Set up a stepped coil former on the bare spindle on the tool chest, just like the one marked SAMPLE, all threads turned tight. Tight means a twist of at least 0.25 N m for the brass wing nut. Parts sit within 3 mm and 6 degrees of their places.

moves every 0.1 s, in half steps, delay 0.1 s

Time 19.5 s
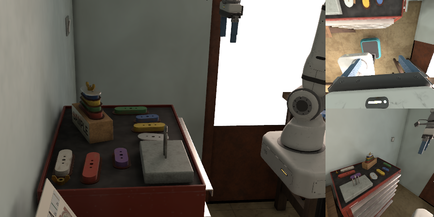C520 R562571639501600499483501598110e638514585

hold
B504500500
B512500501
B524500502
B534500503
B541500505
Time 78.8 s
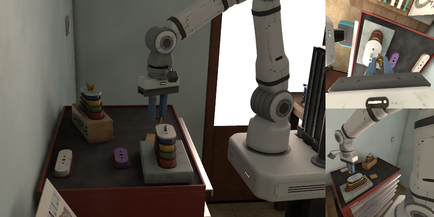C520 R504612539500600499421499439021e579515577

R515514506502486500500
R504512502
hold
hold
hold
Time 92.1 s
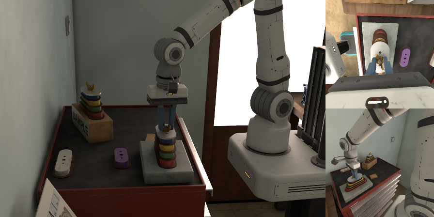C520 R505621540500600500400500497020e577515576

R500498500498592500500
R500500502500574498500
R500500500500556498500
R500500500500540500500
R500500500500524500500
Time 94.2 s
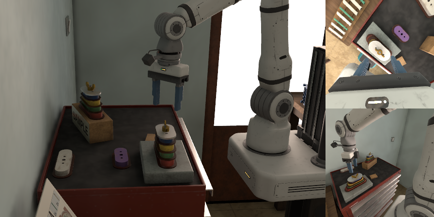C520 R506599540500600500418500558065e586513581

R500458500
R500480500
hold
hold
hold
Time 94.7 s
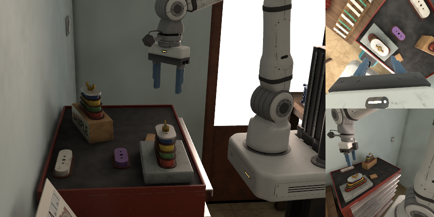C520 R505591540500600500418500558065e587513581

hold
hold
hold
hold
hold
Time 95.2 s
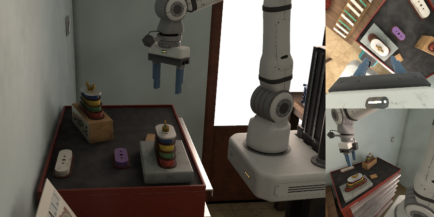C520 R505591540500600500418500558065e587513581

hold
hold
hold
hold
hold
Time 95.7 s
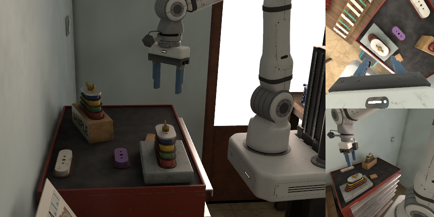C520 R505591540500600500418500558065e587513581

done
